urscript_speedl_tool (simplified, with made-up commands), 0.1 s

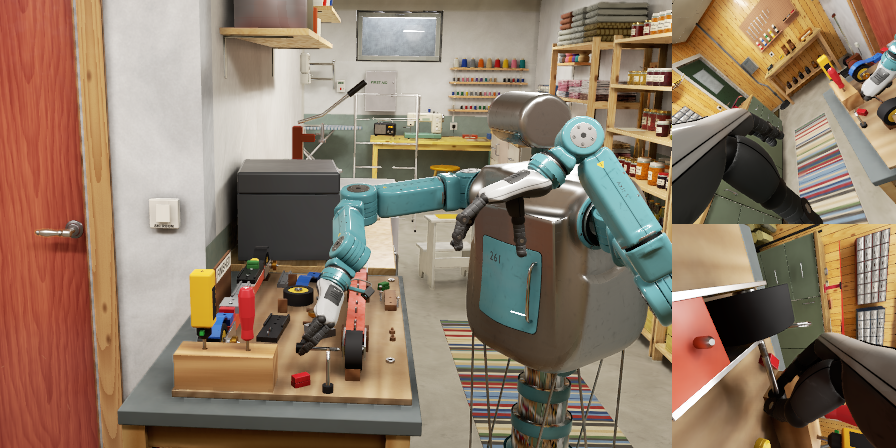R -58 544 1348, -57 82 -3, 4 -1 -100, 9, tips 16 29 124, 16 61 125, 6 45 62. L 258 277 1135, -17 98 -3, 96 17 22, 96, tips 15 12 123, 21 -106 124, 4 -106 125. Base. Camera 1495, 0 21 98, 100 -1 0

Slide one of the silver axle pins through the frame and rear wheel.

right: speedl(in_tool([0.019, 0.003, -0.012, 0.00, 0.00, 0.00]), a=5)
right: rq_move(255)
right: set_thumb([0.000, 0.000, 0.000])
right: set_index([0.000, 0.000, 0.000])
right: set_middle([0.000, 0.000, 0.000])
left: speedl(in_tool([0.000, 0.000, 0.000, 0.00, 0.00, 0.00]), a=5)
left: rq_move(0)
left: set_thumb([0.000, 0.000, 0.000])
left: set_index([0.000, 0.000, 0.000])
left: set_middle([0.000, 0.000, 0.000])
set_base([0.000, 0.000, 0.00])
